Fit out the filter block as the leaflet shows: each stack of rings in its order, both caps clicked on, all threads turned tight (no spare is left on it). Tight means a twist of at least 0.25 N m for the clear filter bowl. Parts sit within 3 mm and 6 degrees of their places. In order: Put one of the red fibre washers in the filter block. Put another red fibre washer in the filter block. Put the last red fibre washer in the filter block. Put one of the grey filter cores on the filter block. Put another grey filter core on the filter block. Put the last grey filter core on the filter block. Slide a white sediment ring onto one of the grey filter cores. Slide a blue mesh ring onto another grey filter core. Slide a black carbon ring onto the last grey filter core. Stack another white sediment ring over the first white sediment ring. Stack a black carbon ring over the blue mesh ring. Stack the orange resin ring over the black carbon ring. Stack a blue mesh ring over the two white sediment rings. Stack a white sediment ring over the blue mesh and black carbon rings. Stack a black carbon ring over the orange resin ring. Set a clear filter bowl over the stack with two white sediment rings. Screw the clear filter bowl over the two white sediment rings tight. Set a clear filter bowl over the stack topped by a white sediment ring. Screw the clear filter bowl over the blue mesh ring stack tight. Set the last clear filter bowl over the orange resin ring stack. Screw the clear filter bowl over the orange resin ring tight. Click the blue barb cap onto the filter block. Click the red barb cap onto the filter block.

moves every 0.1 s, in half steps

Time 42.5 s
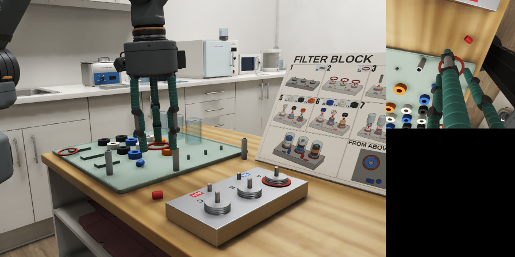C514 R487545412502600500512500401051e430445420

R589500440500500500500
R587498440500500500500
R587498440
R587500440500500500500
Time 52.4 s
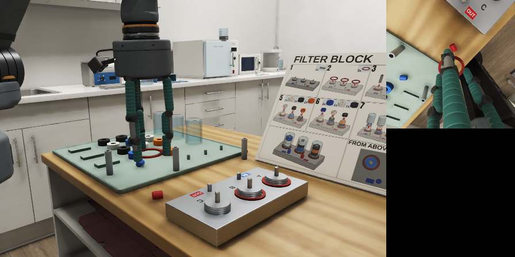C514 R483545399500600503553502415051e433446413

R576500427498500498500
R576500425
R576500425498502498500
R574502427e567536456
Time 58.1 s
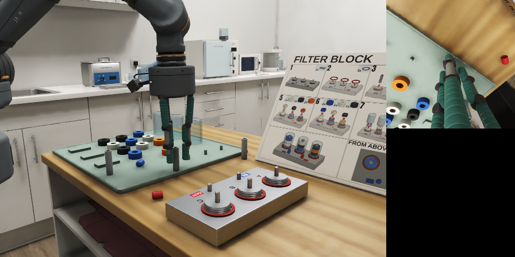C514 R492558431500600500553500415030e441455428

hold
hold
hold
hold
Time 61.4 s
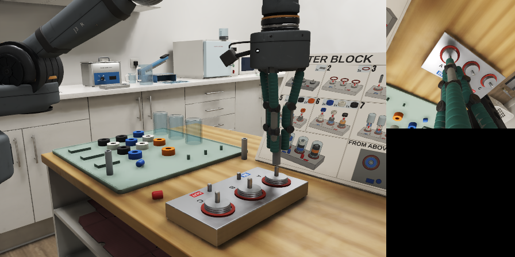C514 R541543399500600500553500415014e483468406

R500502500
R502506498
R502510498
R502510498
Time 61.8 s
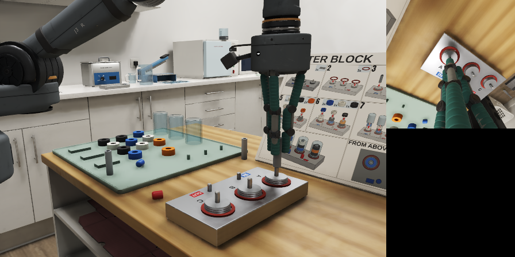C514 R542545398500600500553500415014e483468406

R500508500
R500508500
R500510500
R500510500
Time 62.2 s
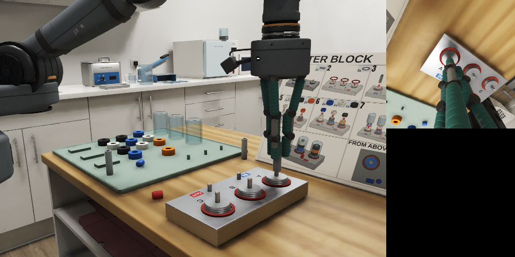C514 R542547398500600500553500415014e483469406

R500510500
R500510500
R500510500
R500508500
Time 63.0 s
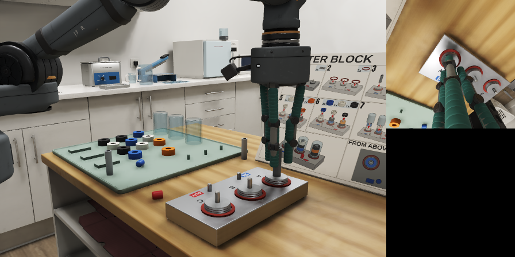C514 R542549398500600500553500415029e484470406

hold
hold
R500500500
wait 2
R500472500e498496500
R499446506500502500500
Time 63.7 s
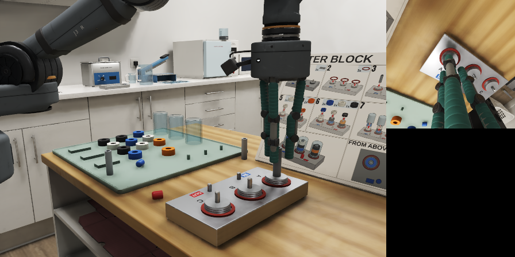C514 R542545398500600500553500415029e483470406

R497442532500514500500
R493456565500526500500
R492478591500532500500
R489498603500534502500
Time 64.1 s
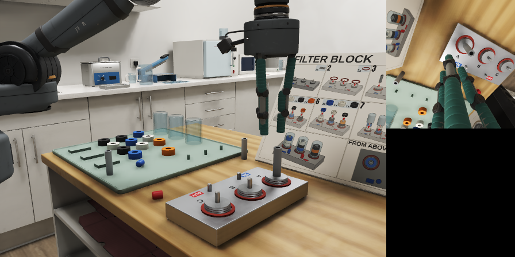C514 R540538414500600500535500406029e481467412

R489506605500534502500
R491508605500534500500
R491506605502534498500
R489508605502534500500e497528556
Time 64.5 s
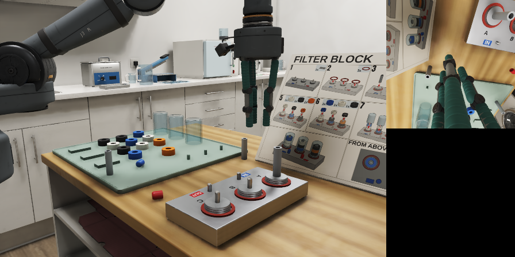C514 R538539437500600500510500400029e480470425

R491512601502534500500
R492520593500532500500
R494532567500524500500
R497540536502516500500
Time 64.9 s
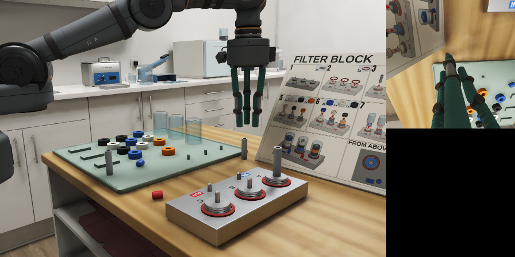C514 R536545454500600499489499401029e481477437

R501526514502508500500
hold
R500500500
hold
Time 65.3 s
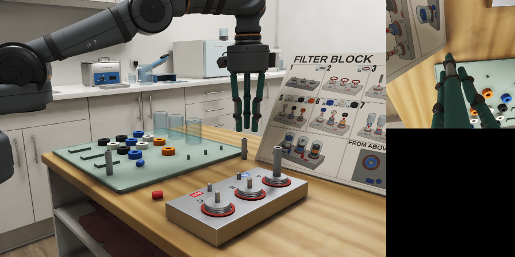C514 R536547455500600500486500401029e481479438

R500500500
R500502500
R494510503
R488518505
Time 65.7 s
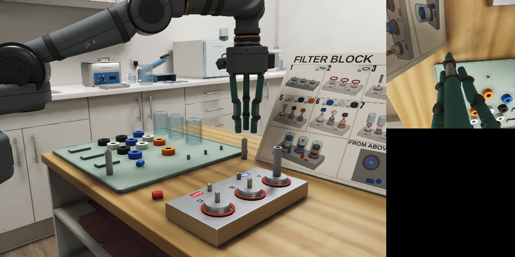C514 R535548455500600500486500401029e480479438

R492522503
R498522500
R502528500
R500532500
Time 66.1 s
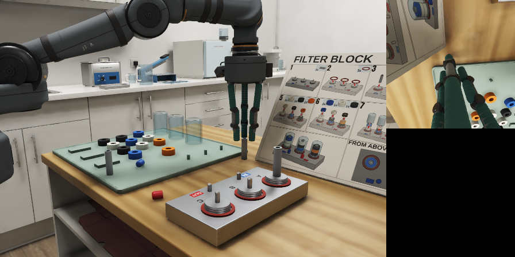C514 R535554455500600500486500401029e479482439

R500534500
R500532500e498526504
R500520500e496516502
Re498504502
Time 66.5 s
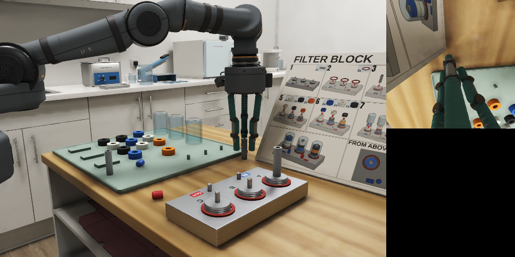C514 R535560456500600500486500401029e478486440

R500500500
R502500498500500500481
hold
R500500500
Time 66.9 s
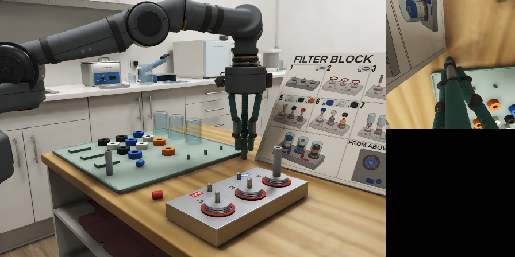C514 R535560455500600500486500401016e479486440

hold
hold
hold
hold
hold
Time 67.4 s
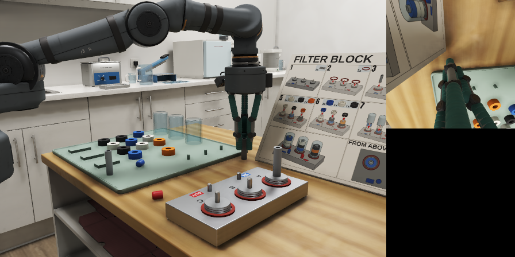C514 R535559455500600500486500401014e478486440

R500472496
R499444486
R494442452
R489456417
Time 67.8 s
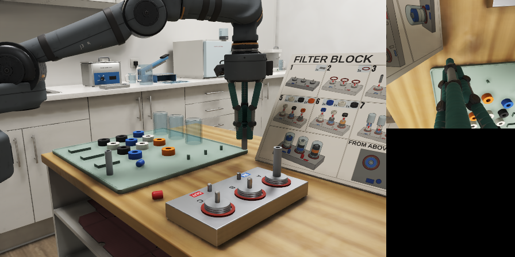C514 R534551451500600500486500401014e477479437

R487468399
R487476393
R489480391
R489480391e487478445
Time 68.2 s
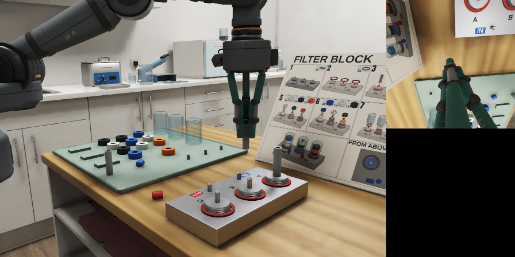C514 R532545428500600501487501401014e473471425

R489478391e489482445
R487480393e489484447
R487480393
R489480393
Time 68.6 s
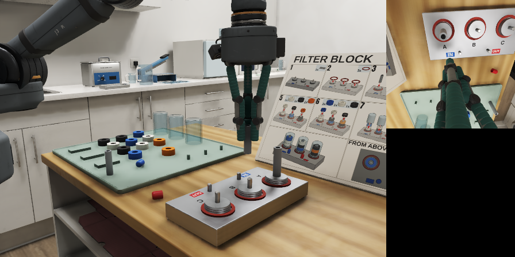C514 R529540405500600500487501401014e471467413

R489488397
R490498409
R493518438
R498532472
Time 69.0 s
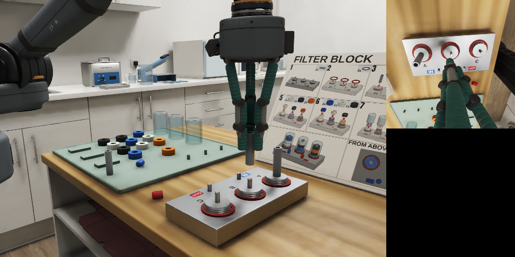C514 R527540386500600501486501401014e471466402

R499526492
hold
hold
hold
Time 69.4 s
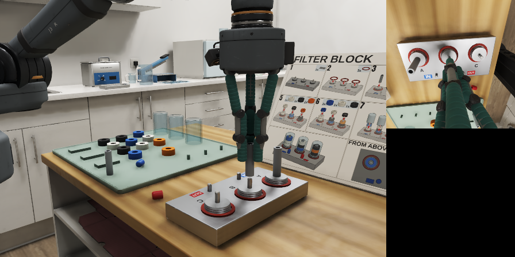C514 R527543384500600500486500401014e471467402

hold
R500504502
R500508502
R500510502
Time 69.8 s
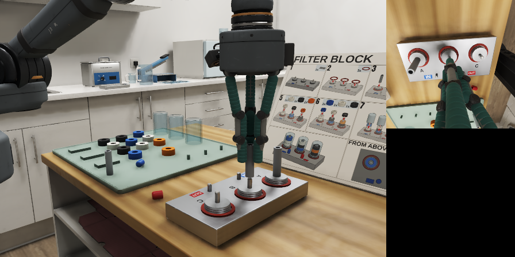C514 R527544385500600500486500401014e471468402

R500508502
R500508500
R500510500
R500510500
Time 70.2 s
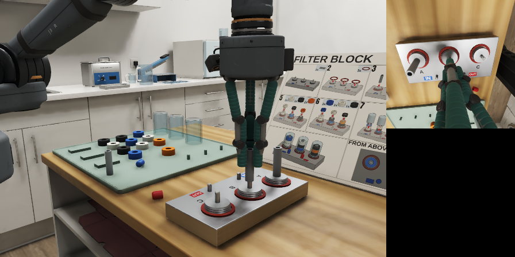C514 R527546385500600500486500401014e471468402

R500508500
R500508500
R500510500
R500510500
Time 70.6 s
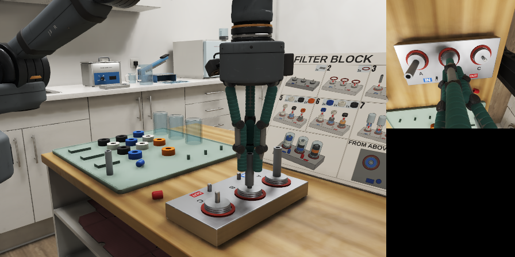C514 R527548385500600500486500401014e471469402

R500508500500500498515
R500504500
R500502500
hold
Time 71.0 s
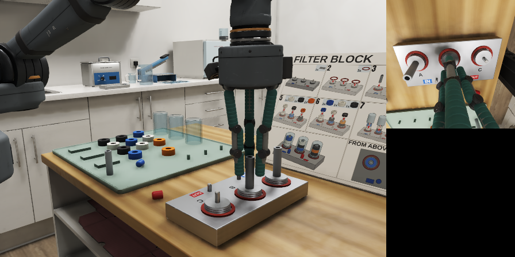C514 R527549385500600500486500401028e471470402

hold
hold
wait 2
R500470500
R494442503
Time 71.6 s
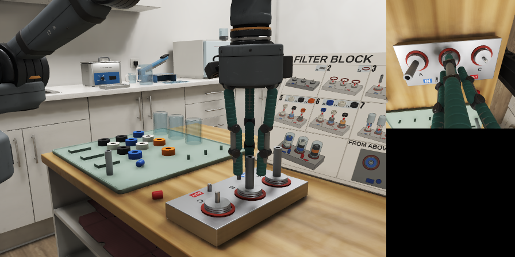C514 R527547385501600500486500401029e471469402

R469440517e467468515
R439456533
R418474547
R408492552
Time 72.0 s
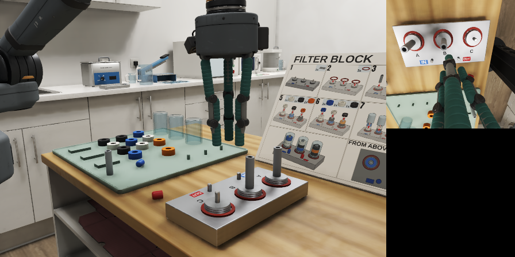C514 R516537391501600500486500401029e458460408

R406502552
R404502552
R404502552
R404502554
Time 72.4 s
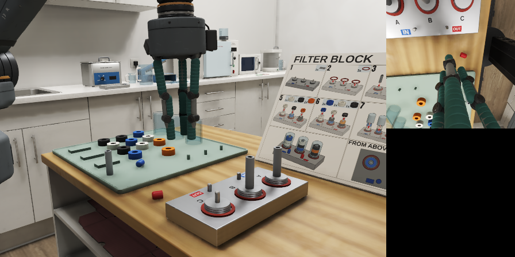C514 R495537403502600500486500401029e437452415

R406502554
R406502552
R406502552e417478513
R406504552
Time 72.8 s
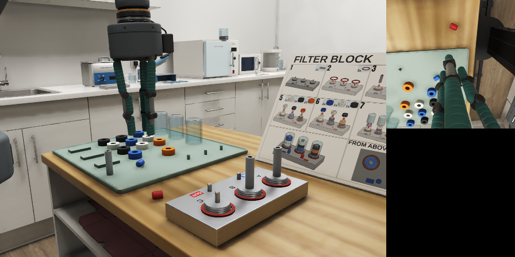C514 R474538414501600500486500401029e418446419

R408506550
R416512547
R441528535
R465540519
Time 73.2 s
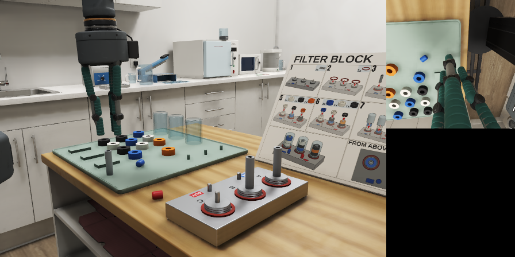C514 R457541424501600500486500401029e403442420

R487528509
hold
hold
R500500500
R500502500
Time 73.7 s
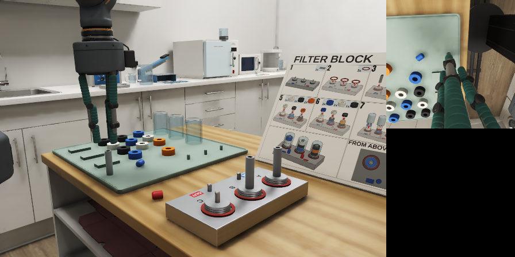C514 R455545425501600500486500401029e403443420

R498510502
R495520506
R495524506
R498524504
